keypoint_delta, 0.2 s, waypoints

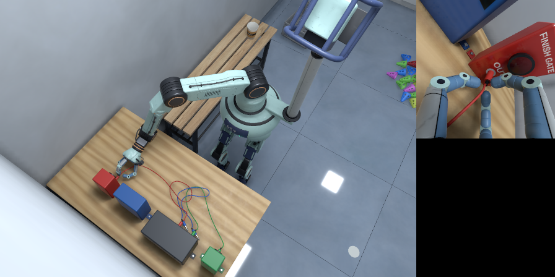R -415 1506 578, -54 35 -76, -81 -46 36, 21, tips 0 -19 133, 16 9 133, -16 10 133. Base. Camera 1551, 1 89 46, 100 -2 0

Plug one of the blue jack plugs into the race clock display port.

R501500504504502498497498501t500498500i502502500m497501500 B500500500
